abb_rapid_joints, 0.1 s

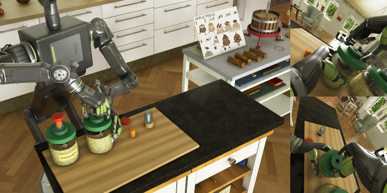R joints 118 50 -110 105 -82 52 -164, 508 -156 162, -1 0 -100, 78 63 -1, 41, tips 15 9 124, 16 85 126, 6 43 74, -10 40 66, -22 39 60. L joints 35 10 -59 105 -16 -47 124, 505 -145 80, 33 -90 -27, -94 -32 -10, 96, tips 15 16 122, 21 -108 123, 4 -103 126, -12 -99 122, -28 -105 102. Torso joints 430. Base. Camera 1318 -705 888, -59 59 -56, 71 70 -2
T_ROB_R: MoveAbsJ [117.8,49.7,-109.7,104.7,-81.8,51.9,-164.2], vmax, fine, tool0;
T_ROB_R: g_MoveTo 40.7;
T_ROB_R: Set_thumb [15.4,8.6,124.1];
T_ROB_R: Set_index [15.5,85.2,125.6];
T_ROB_R: Set_middle [6.5,43.2,73.8];
T_ROB_R: Set_ring [-9.9,39.9,66.0];
T_ROB_R: Set_little [-21.7,38.6,59.8];
T_ROB_L: MoveAbsJ [34.6,10.0,-59.4,105.4,-15.5,-47.1,124.0], vmax, fine, tool0;
T_ROB_L: g_MoveTo 96.0;
T_ROB_L: Set_thumb [15.2,15.5,121.7];
T_ROB_L: Set_index [21.2,-107.7,123.5];
T_ROB_L: Set_middle [4.4,-102.5,125.7];
T_ROB_L: Set_ring [-12.5,-99.4,122.0];
T_ROB_L: Set_little [-28.3,-104.6,102.1];
Set_torso [430.3];
Set_base [0.0,0.0,0.0];

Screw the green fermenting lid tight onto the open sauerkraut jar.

T_ROB_R: MoveAbsJ [117.8,49.7,-109.7,104.5,-81.8,52.0,-164.2], vmax, fine, tool0;
T_ROB_R: g_MoveTo 35.4;
T_ROB_R: Set_thumb [15.4,12.8,124.1];
T_ROB_R: Set_index [15.5,81.4,125.6];
T_ROB_R: Set_middle [6.5,43.5,73.5];
T_ROB_R: Set_little [-21.6,38.6,59.9];
T_ROB_L: MoveAbsJ [34.5,9.9,-59.4,105.3,-15.8,-47.0,124.0], vmax, fine, tool0;
T_ROB_L: g_MoveTo 91.2;
T_ROB_L: Set_thumb [11.2,-0.7,124.8];
T_ROB_L: Set_index [21.1,-92.9,127.9];
T_ROB_L: Set_middle [4.0,-93.4,126.2];
T_ROB_L: Set_ring [-12.4,-95.5,122.6];
T_ROB_L: Set_little [-28.3,-104.7,102.4];
Set_base [0.1,0.0,0.0];
